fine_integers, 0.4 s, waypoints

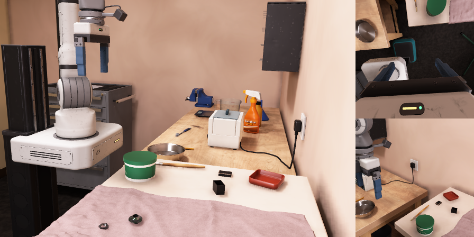R 269 -226 246, 0 0 -100, 0 -100 0, 110. Camera 719 -1016 311, -25 94 -22, 97 26 3
26911,-22573,24578,31415,-6,0,11000

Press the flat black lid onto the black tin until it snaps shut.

27674,-22652,24164,31415,-6,0,9600
